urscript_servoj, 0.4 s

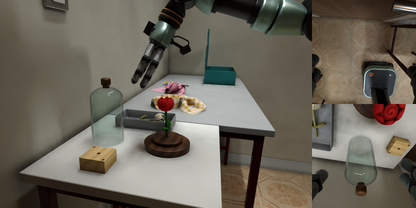R joints 10 21 97 30 -79 -104, 570 -317 986, 44 15 -88, -30 95 1, 108, tips 0 -63 146, 12 62 147, -12 62 147. L joints 51 0 51 0 -102 90, 657 237 1043, 0 0 -100, 0 -100 0, 126, tips 0 75 145, 12 -74 147, -12 -74 147. Torso joints 874. Camera 394 243 1073, 22 -94 -27, -97 -23 2
servoj([0.1728, 0.3724, 1.6874, 0.5162, -1.3794, -1.8238]) # right
rq_move(37) # right
set_thumb([0.000, -0.063, 0.146]) # right
set_index([0.012, 0.062, 0.147]) # right
set_middle([-0.012, 0.062, 0.147]) # right
servoj([0.8921, -0.0002, 0.8820, -0.0009, -1.7727, 1.5714]) # left
rq_move(0) # left
set_thumb([0.000, 0.075, 0.145]) # left
set_index([0.012, -0.074, 0.147]) # left
set_middle([-0.012, -0.074, 0.147]) # left
set_torso([0.874])

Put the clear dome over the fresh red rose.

servoj([0.2092, 0.3816, 1.5871, 0.5841, -1.2335, -1.9212]) # right
rq_move(38) # right
set_thumb([0.000, -0.062, 0.146]) # right
set_index([0.012, 0.062, 0.146]) # right
set_middle([-0.012, 0.062, 0.146]) # right
servoj([0.8906, -0.0001, 0.8849, -0.0009, -1.7744, 1.5713]) # left
